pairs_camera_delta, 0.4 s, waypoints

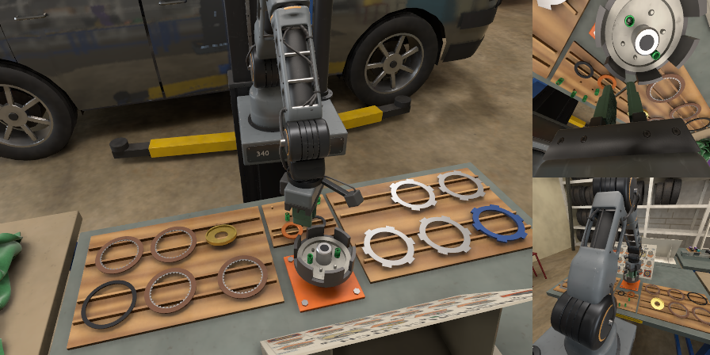R 80 79 752, 5 77 64, -39 60 -70, 20. Base. Camera 673, -5 -77 -64

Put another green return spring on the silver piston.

position x=+4 y=-39 z=+81 rotation rx=+1.1 ry=+13.4 rz=+11.1
